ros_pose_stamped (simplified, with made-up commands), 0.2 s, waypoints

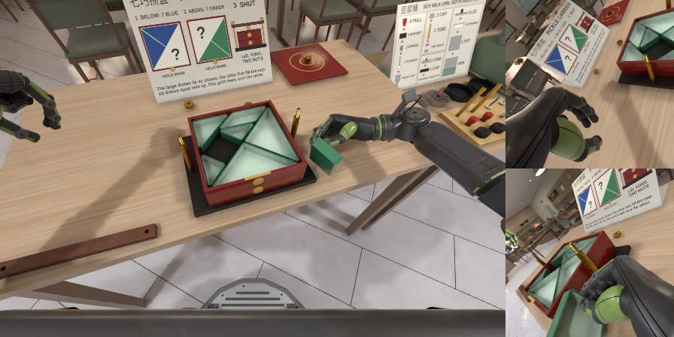R 460 -162 78, -55 78 -29, 82 57 -4, 0, tips 14 39 124, 23 52 126, 6 53 126, -10 42 56, -22 42 51. L 370 368 224, 0 0 -100, -93 37 0, 19, tips 15 -30 124, 24 -64 125, 7 -64 126, -10 -40 66, -22 -39 60. Base. Head 0 55. Camera 93 1 498, 57 0 -82, 0 -100 0
right_pose: {position: {x: 0.4603, y: -0.1617, z: 0.0775}, orientation: {x: -0.383, y: -0.705, z: -0.263, w: 0.536}}
right_gripper: {position: 0.0000}
right_thumb: {thumb_x: 0.0139, thumb_y: 0.0394, thumb_z: 0.1238}
right_index: {index_x: 0.0231, index_y: 0.0519, index_z: 0.1256}
right_middle: {middle_x: 0.0056, middle_y: 0.0534, middle_z: 0.1256}
right_ring: {ring_x: -0.0103, ring_y: 0.0418, ring_z: 0.0559}
right_little: {little_x: -0.0218, little_y: 0.0417, little_z: 0.0510}
left_pose: {position: {x: 0.3704, y: 0.3675, z: 0.2237}, orientation: {x: 0.560, y: -0.828, z: 0.001, w: 0.002}}
left_gripper: {position: 0.0186}
left_thumb: {thumb_x: 0.0152, thumb_y: -0.0301, thumb_z: 0.1243}
left_index: {index_x: 0.0241, index_y: -0.0636, index_z: 0.1254}
left_middle: {middle_x: 0.0066, middle_y: -0.0637, middle_z: 0.1256}
left_ring: {ring_x: -0.0099, ring_y: -0.0400, ring_z: 0.0658}
left_little: {little_x: -0.0216, little_y: -0.0388, little_z: 0.0595}
base: {forward: 0.0000, left: 0.0000, turn_left: 0.000}
head: {pan: 0.000, tilt: 0.961}

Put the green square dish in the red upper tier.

right_pose: {position: {x: 0.4609, y: -0.1646, z: 0.0791}, orientation: {x: -0.383, y: -0.704, z: -0.262, w: 0.537}}
right_thumb: {thumb_x: 0.0169, thumb_y: 0.0579, thumb_z: 0.1169}
right_index: {index_x: 0.0209, index_y: 0.0422, index_z: 0.1217}
right_middle: {middle_x: 0.0051, middle_y: 0.0449, middle_z: 0.1215}
right_ring: {ring_x: -0.0106, ring_y: 0.0421, ring_z: 0.0557}
right_little: {little_x: -0.0214, little_y: 0.0417, little_z: 0.0508}
left_pose: {position: {x: 0.3703, y: 0.3676, z: 0.2237}, orientation: {x: 0.560, y: -0.828, z: 0.002, w: 0.001}}
left_gripper: {position: 0.0185}
left_thumb: {thumb_x: 0.0148, thumb_y: -0.0299, thumb_z: 0.1243}
left_index: {index_x: 0.0241, index_y: -0.0639, index_z: 0.1253}
left_middle: {middle_x: 0.0066, middle_y: -0.0642, middle_z: 0.1257}
left_ring: {ring_x: -0.0100, ring_y: -0.0401, ring_z: 0.0657}
left_little: {little_x: -0.0210, little_y: -0.0389, little_z: 0.0592}
base: {forward: -0.0001, left: 0.0000, turn_left: 0.000}
